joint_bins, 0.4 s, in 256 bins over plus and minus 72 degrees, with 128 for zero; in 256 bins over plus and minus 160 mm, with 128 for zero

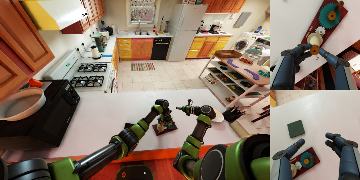R joints 42 8 106 54 -100 66, 545 -451 1103, 57 -12 -82, -24 -97 -2, 56, tips 0 -37 145, 12 37 147, -12 36 147. L joints -48 38 58 39 -96 92, 445 -262 1039, 1 0 -100, -77 -64 -1, 16, tips 0 17 144, 12 -16 145, -12 -15 145. Torso joints 800. Base. Camera 129 7 1808, 69 -5 -72, -6 -100 1

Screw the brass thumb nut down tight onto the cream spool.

128 128 128 128 128 128 114 128 128 128 128 128 128 128 128 128 125 148 91 109 108 68 1 128 127 128 128 128 128 128 128 128 128 128 128 128
